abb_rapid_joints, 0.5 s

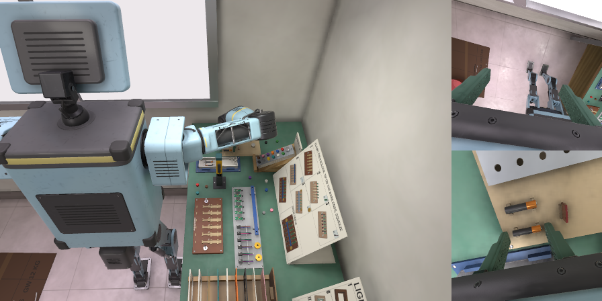R joints 89 71 -118 101 -103 54 -145, 357 -443 22, 1 0 -100, 0 -100 0, 56. L joints -17 145 38 97 137 -83 36, 418 261 475, 0 0 -100, 0 -100 0, 110. Torso joints 512. Base. Camera -574 -401 1146, 63 -2 -77, -3 -100 0
T_ROB_R: MoveAbsJ [88.7,71.0,-118.0,100.8,-102.5,53.7,-144.9], vmax, fine, tool0;
T_ROB_R: g_MoveTo 55.7;
T_ROB_L: MoveAbsJ [-17.1,145.5,38.5,97.4,137.4,-82.8,36.0], vmax, fine, tool0;
T_ROB_L: g_MoveTo 110.0;
Set_torso [511.5];
Set_base [0.0,0.0,0.0];

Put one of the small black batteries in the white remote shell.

T_ROB_R: MoveAbsJ [88.5,70.9,-118.0,100.6,-102.6,53.5,-144.9], vmax, fine, tool0;
T_ROB_R: g_MoveTo 54.2;
Set_base [-0.2,0.2,0.0];
